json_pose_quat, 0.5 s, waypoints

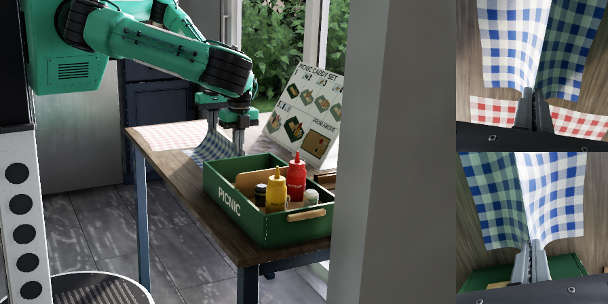R 491 -277 84, 0 1 -100, 100 -9 0, 2. L 514 -49 83, 0 1 -100, -99 10 0, 2. Base. Camera -270 -1671 630, 44 84 -33, 89 -46 1
{"right": {"position": [0.491, -0.277, 0.084], "rotation": [0.003, -0.738, -0.675, -0.005], "gripper": 0.002}, "left": {"position": [0.514, -0.049, 0.083], "rotation": [0.003, -0.670, 0.742, 0.004], "gripper": 0.002}, "base": [0.000, 0.000, 0.000]}

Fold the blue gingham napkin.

{"right": {"position": [0.536, -0.283, 0.161], "rotation": [0.003, -0.738, -0.675, -0.003]}, "left": {"position": [0.559, -0.052, 0.161], "rotation": [0.003, -0.674, 0.739, 0.008]}}
